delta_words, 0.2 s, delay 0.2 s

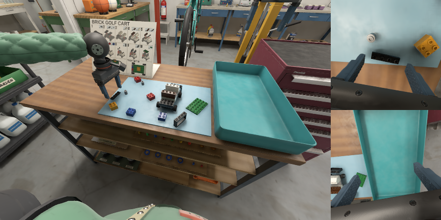R 377 119 556, 0 100 0, 99 0 -11, 110. L -260 374 494, 0 100 0, -39 0 -92, 83. Camera 416, 0 72 69, 100 0 0

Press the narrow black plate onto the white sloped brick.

R right 0 L right 2 down 1 tipaway 0
